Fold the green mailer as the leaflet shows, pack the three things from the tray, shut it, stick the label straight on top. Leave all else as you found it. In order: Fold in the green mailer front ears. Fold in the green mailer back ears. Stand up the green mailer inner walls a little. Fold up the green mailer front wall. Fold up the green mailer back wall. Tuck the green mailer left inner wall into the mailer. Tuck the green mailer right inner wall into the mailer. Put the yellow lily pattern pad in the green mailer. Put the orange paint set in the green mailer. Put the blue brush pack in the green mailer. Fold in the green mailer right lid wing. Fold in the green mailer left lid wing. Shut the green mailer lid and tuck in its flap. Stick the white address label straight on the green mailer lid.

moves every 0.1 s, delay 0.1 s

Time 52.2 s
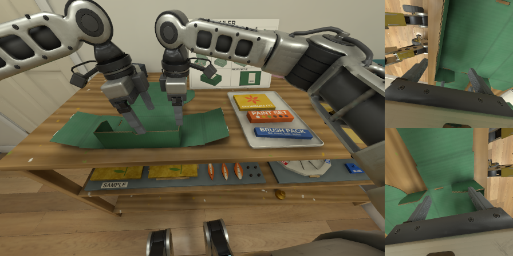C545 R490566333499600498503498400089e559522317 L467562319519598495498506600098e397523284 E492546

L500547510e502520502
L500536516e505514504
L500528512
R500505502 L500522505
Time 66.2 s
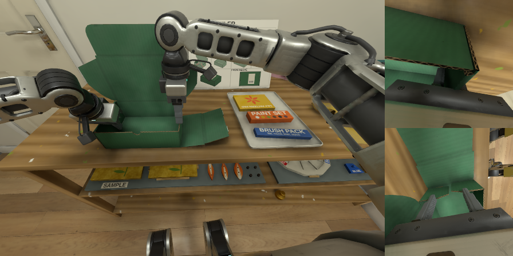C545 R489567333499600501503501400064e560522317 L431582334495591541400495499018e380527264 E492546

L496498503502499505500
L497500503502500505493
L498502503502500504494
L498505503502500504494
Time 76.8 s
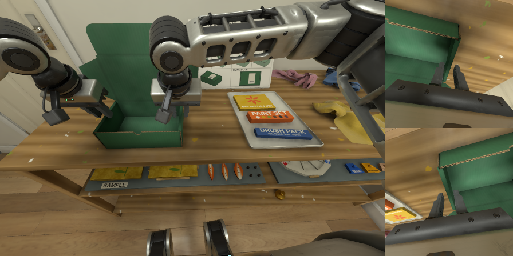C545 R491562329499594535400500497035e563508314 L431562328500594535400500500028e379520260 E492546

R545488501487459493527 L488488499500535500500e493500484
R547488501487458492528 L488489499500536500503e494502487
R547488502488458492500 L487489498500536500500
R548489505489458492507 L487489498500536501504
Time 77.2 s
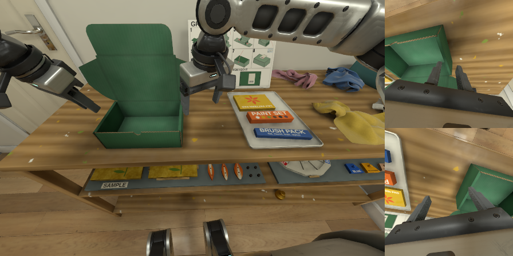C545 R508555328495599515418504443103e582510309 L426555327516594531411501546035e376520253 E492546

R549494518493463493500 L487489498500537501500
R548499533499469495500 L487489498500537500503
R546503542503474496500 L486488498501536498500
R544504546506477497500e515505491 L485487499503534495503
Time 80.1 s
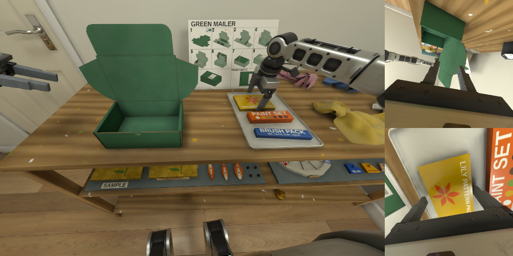C545 R567580372499599514505514401110e601528301 L409539332586542530467500595045e373531246 E492546

R501505500495500500500
R500504500493500500500
R500504500492500499500
R500503500493500499500
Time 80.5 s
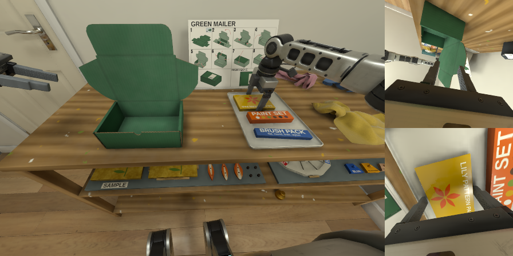C545 R567582372499600505505505400110e598528303 L409539332586542530467500595045e372531246 E492546

R500502500496500500500
hold
hold
R500500500500500500493
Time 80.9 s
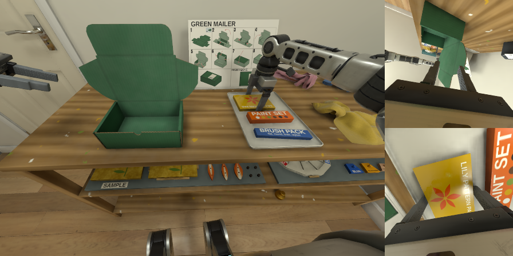C545 R567583372500600500505500400110e594529305 L409539332586542530467500595045e372531246 E492546

hold
R500500500500500500493
hold
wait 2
R500473499e501485498
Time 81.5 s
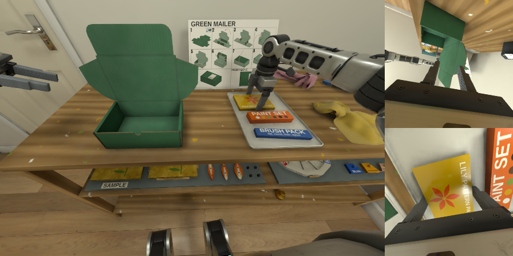C545 R567583372500600500505500400105e594529306 L409539332586542530467500595045e373531246 E492546

R499447497
R495436491
R488445482
R478464469
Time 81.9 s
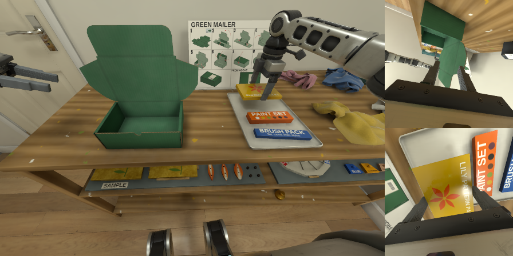C545 R566565370500600500505500400105e595521305 L409539332586542530467500595045e372531246 E492546

R468484456500501500500e515493488 L500500500
R464496450e514498489
R462500449499501500500e509498492
R461501449 Le499497500
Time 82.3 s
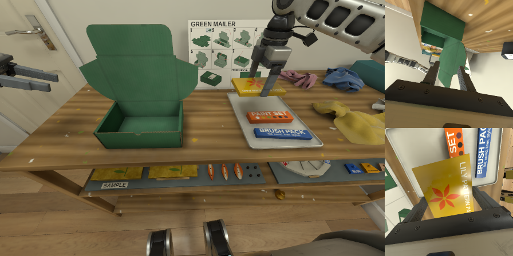C545 R553555353500600501504501400105e600517300 L409539332586542530468500595045e372531246 E492546

R459501451499501500500
R453501460
R445502471499501501500
R439502485
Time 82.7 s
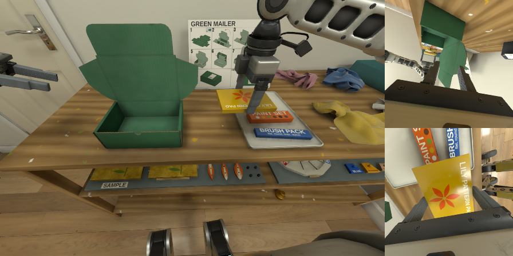C545 R535555333501600501503501400105e598515301 L409538332586542530467500595045e372530246 E492546

R437501496e449492525
R436501501e445490521
R436501502
R437501502
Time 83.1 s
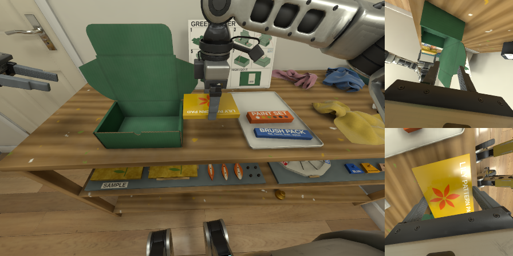C545 R508556329500600499502499400105e577512311 L409539332586542530467500595045e372530245 E492546

R437502502
R436502502
R437504503e437500496
R445517503e445505493
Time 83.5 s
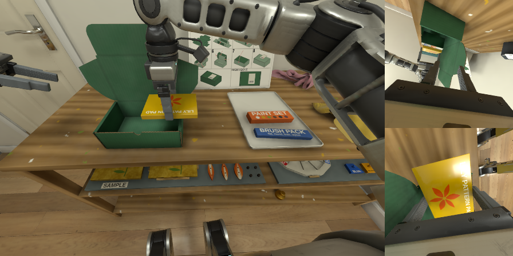C545 R481556330500600499502499400105e550512315 L409539332586542530467500595045e372530245 E492546

R456533503
R475549503
R491556503
R499545502
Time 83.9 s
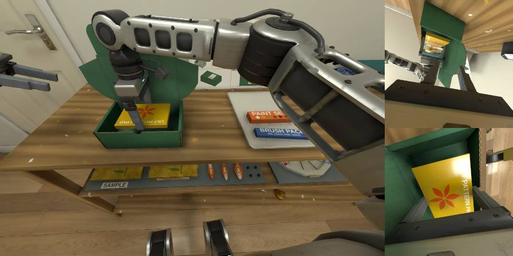C545 R462569330500600499502499400105e531518313 L409539332586542530467500595045e373530246 E492546

R501526501
R501511501
hold
hold
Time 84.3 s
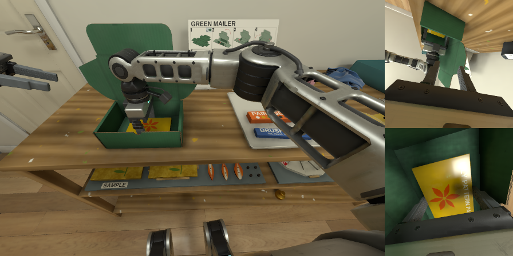C545 R461583331500600500502500400105e531525313 L409539332586542530467500595045e372530246 E492546

R500501501500500500510
hold
hold
hold
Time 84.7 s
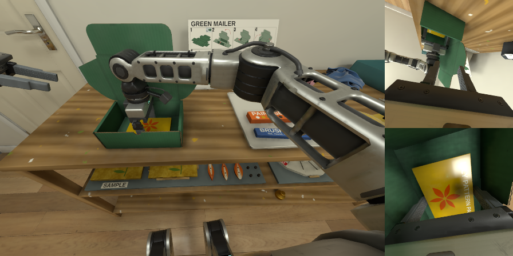C545 R461583331500600500502500400110e531526313 L409539332586542530467500595045e372530246 E492546

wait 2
R500486499e501488499
R500462499
R504445498
R509442498
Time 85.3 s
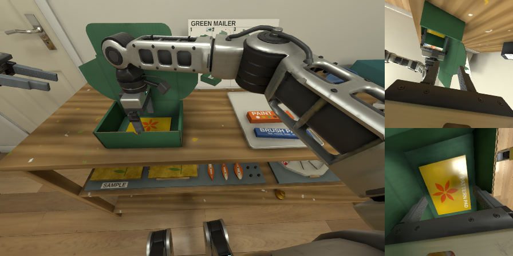C545 R461572331500600500502500400110e531520313 L409538332586542530467500595045e372530246 E492546

R523454498500500500488
R542472499e541483506
R555487499500500500478e555491507
R560494498e559497504
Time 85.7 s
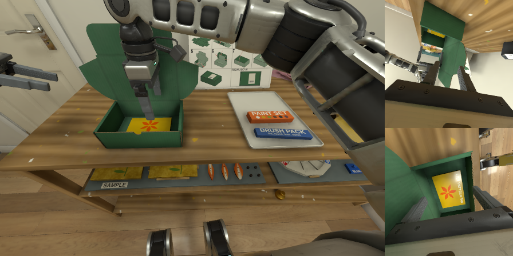C545 R475555330499600500502500400110e542511314 L409539332586542530468500595045e372530246 E492546

R560497498499500499467e559501499
R560498499e558503494
R561498499499500500491e556505490
R561498499e555505485
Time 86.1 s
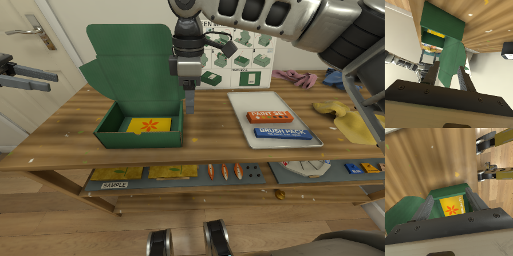C545 R501553329499600500502500400068e567511314 L409539332586542530467500595045e372530245 E492546

R560499502500500499496e551506482
R560499506e547507479
R560499510e543508477
R559500513499499500500e538508476
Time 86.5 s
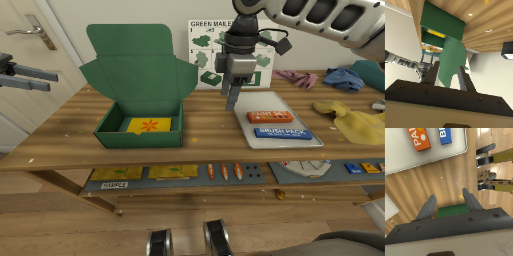C545 R528552331500600501502501400064e591513306 L409539332586542530467500595045e372530246 E492546

R558500514
R558500515
R556505516
R553514516500499499500
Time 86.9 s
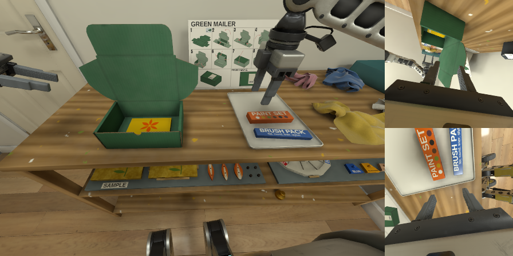C545 R553553337499600500503500400064e606517295 L409539332586542530467500595045e372530245 E492546

R548526517
R540538517
R526535513
R511518506
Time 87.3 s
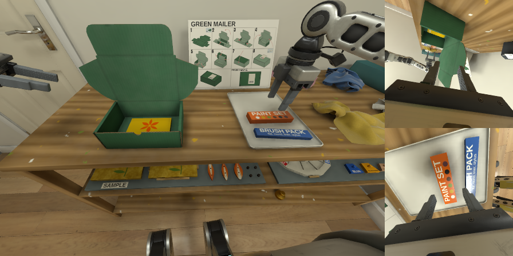C545 R573566344500600499504499400064e613523288 L409539332586542530467500595045e372530245 E492546

hold
hold
hold
R501517501e502501497
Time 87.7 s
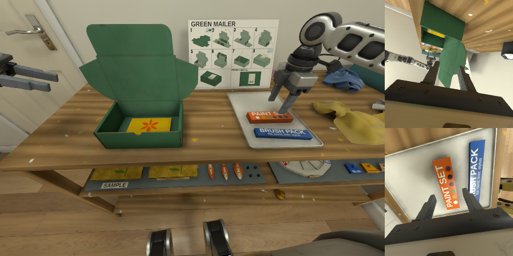C545 R574568345500600500504500400064e614525287 L409539332586542530467500595045e372530245 E492546

R503533502
R503530502
R501519500
R500514500
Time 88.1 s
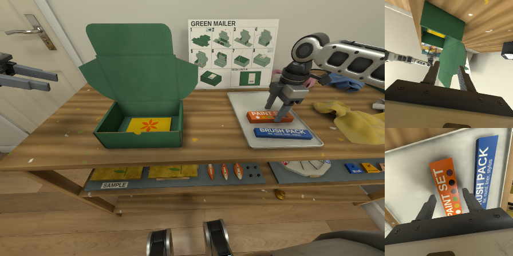C545 R575579346500600500504500400064e615527286 L409539332586542530467500595045e372530245 E492546

R500513500
R500507500
hold
hold
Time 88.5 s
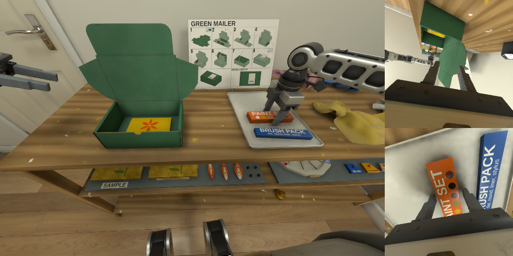C545 R575583346500600500504500400064e615528286 L409539332586542530467500595045e372530245 E492546

R500500500500500500494
hold
R500500500500500500494
R500500500500500500494
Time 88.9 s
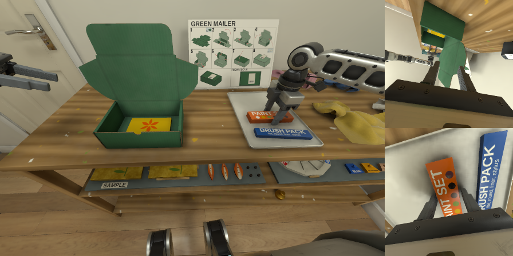C545 R575583346500600500504500400055e615528286 L409539332586542530467500595045e372530246 E492546

R500500500500500500494
R500500500500500500494
R500500500500500500494
R500500500500500500494
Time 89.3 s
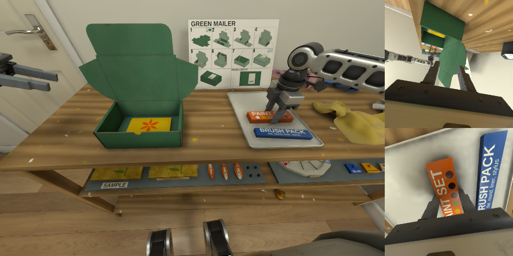C545 R575583346500600500504500400046e615528286 L409539332586542530467500595045e372530246 E492546

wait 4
R500475500
R499450498
R494440496
R487446493e494482506
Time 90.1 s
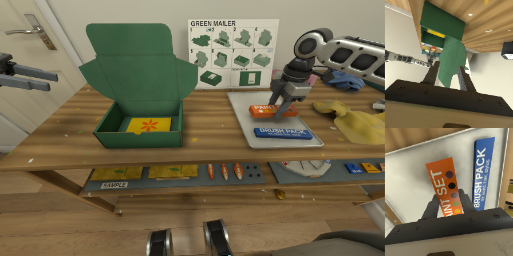C545 R575572345500600500504500400046e615526286 L409539332586542530467500595045e372530245 E492546

R471463487e492484508
R455480480500501500500
R448493478
R446498478
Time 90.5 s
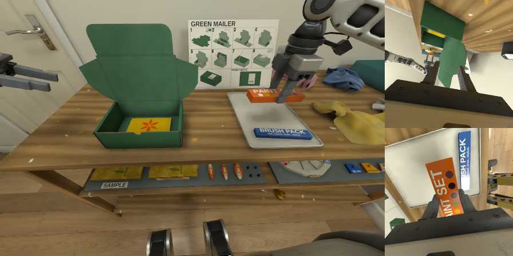C545 R563555340500600500504500400046e611519290 L409539332586542530467500595045e372530245 E492546

R445501479
R443501481500501501500e473491523
R442501487e466489525
R442501493e460491526
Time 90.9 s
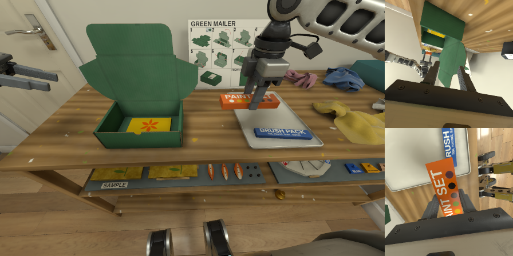C545 R538555331500600500503500400046e601517299 L409539332586542530467500595045e372530245 E492546

R442501497e453494526
R441501500e450494523
R441501501e448494519
R441501501e447493514
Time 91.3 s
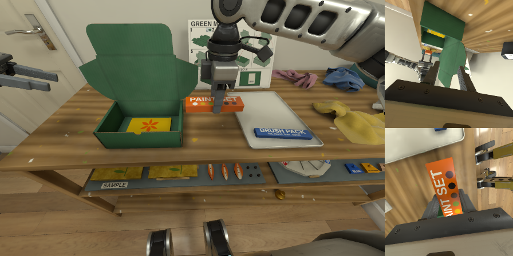C545 R513556329500600500502500400046e581513310 L409539332586542530467500595045e372530245 E492546

R441501502
R441501502
R441501502
R442502502
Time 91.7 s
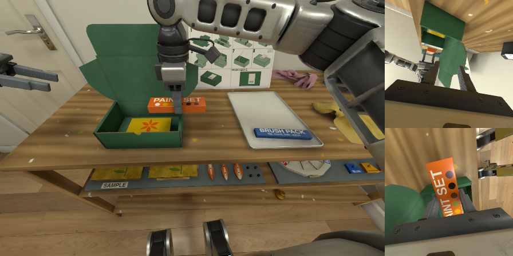C545 R487556329500600500502500400046e556511315 L409539332586542530467500595045e372530245 E492546

R446512502
R454524502e454510492
R472540503e474518496
R490550503e492525502
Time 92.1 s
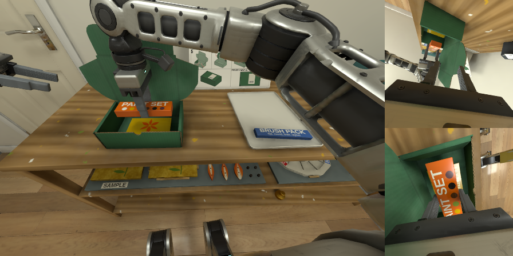C545 R463562329500600500502500400046e533514312 L409539332586542530467500595045e373530245 E492546

R500542503e502520503
R501525502e501512502
R501511501
hold
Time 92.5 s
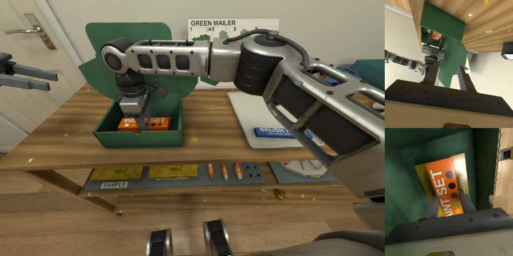C545 R460579330500600500503500400046e531522313 L409538332586542530467500595045e372530245 E492546

hold
hold
R501501500500500500516
hold
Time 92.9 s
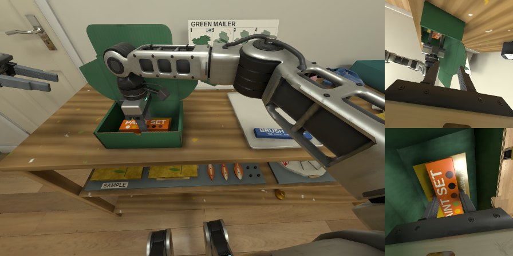C545 R460580330500600500502500400046e531523313 L409539332586542530467500595045e372530245 E492546

hold
hold
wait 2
R500496500
R500474500
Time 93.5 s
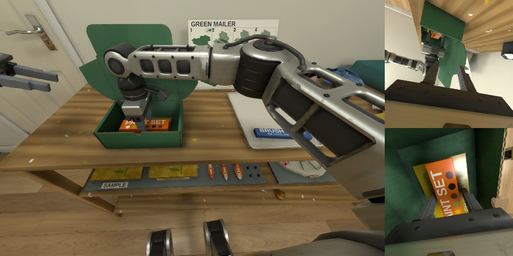C545 R461580330500600500502500400062e531523313 L409539332586542530467500595045e372530245 E492546

R501452499
R511446498
R525453498500500499497e522474501
R541470499e540483505
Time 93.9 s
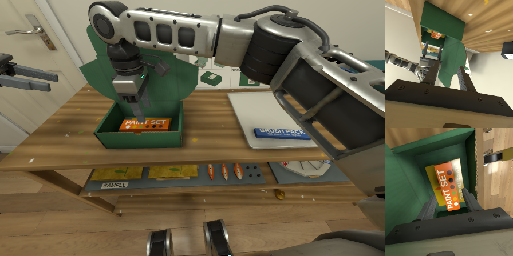C545 R464561329500600500503500400061e533515313 L409539332586542530467500595045e373530246 E492546

R553486499e554494507
R559495499e560498504
R560498499499500500496e559501500
R560498499e558503495
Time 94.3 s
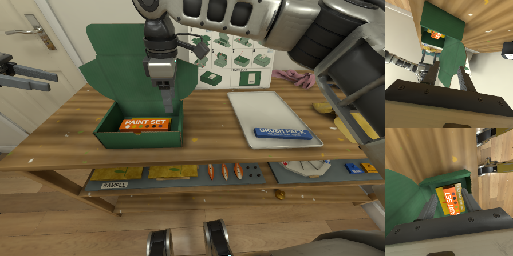C545 R487554329500600500502500400055e554510315 L409539332586542530468500595045e372530245 E492546

R561498499e558504490
R561498499e555505486
R560499498500500499497e553507482
R560500495500501499500e552507477
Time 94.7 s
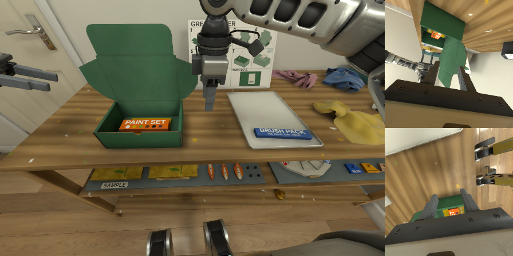C545 R514553329499600500502500400052e579512311 L409539332586542530468500595045e372530246 E492546

R560499492499502500500e550507472
R559499490499503500500e547508468
R559500489500503499500e543510465
R558500489500503499500e540511462
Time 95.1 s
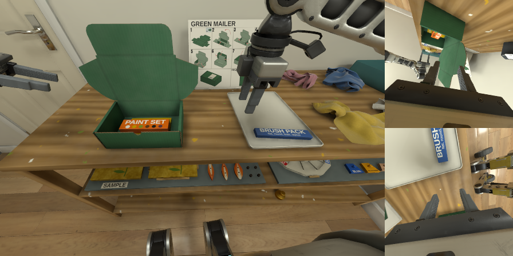C545 R540553325499600500499500400052e601515299 L409539332586542530467500595045e372530245 E492546

R558501490500503500500e536512459
R557509494499503500500e531514459
R553519499499503499500e525515462
R544533507
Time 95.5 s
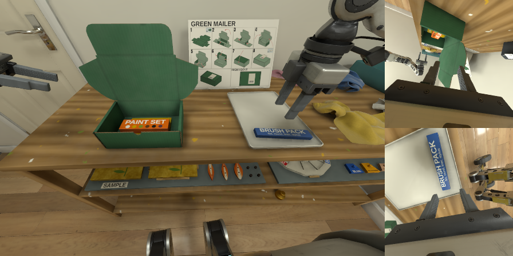C545 R565555322499600500495500400052e618521281 L409539332586542530467500595045e372530246 E492546

R534540512
R519527509
R506509503
hold
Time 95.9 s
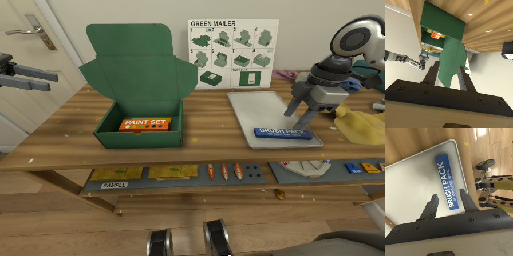C545 R577568325500600499494499400052e623526271 L409539332586542530467500595045e372530245 E492546

hold
R500517500
R499532500
R500530499
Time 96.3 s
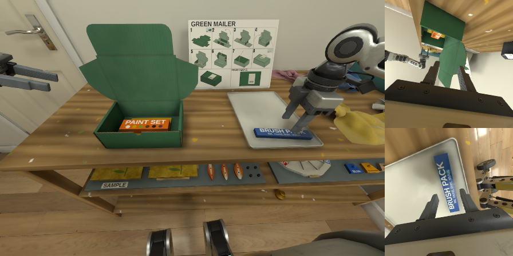C545 R577573325500600499494499400052e623527271 L409539332586542530467500595045e372530246 E492546

R500519499
R500514500
R500512501
R500507500
